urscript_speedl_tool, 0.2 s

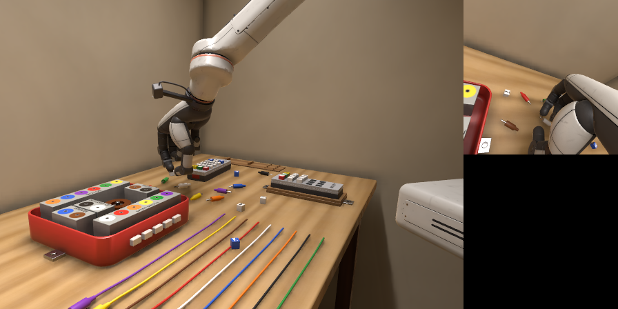R -130 229 806, 1 100 -1, -56 2 83, 12, tips 24 43 155, 25 90 157, 9 62 105, -14 57 94, -31 55 85. Base. Camera 281, 1 21 98, 100 -3 0

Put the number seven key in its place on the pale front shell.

speedl(in_tool([0.216, 0.118, 0.026, -0.01, -0.05, -0.86]), a=5)
rq_move(232)
set_thumb([0.000, 0.000, 0.000])
set_index([0.000, 0.000, 0.000])
set_middle([0.000, 0.000, 0.000])
set_ring([0.000, 0.000, 0.000])
set_little([0.000, 0.000, 0.000])
set_base([0.000, 0.000, 0.00])
